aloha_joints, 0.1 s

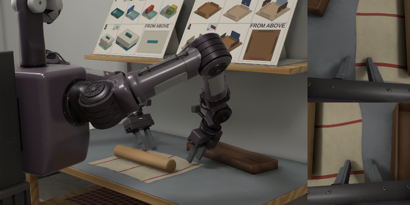R joints -55 136 31 94 -22 36 73, 560 -198 22, 11 52 -85, 98 -22 0, 34. L joints 103 16 -125 60 -40 51 50, 615 37 17, -12 -52 -85, -98 22 0, 33. Torso joints 611. Base. Camera -883 -1075 521, 80 58 -18, 58 -81 -4
[1.795, 0.282, -2.188, 1.055, -0.704, 0.882, 0.878, 0.30, -0.967, 2.376, 0.544, 1.646, -0.381, 0.621, 1.282, 0.31, 0.611, 0.000, 0.000, 0.000]

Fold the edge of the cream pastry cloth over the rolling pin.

[1.788, 0.280, -2.189, 1.051, -0.701, 0.879, 0.876, 0.30, -0.987, 2.377, 0.542, 1.637, -0.368, 0.611, 1.277, 0.31, 0.611, 0.000, 0.000, 0.000]
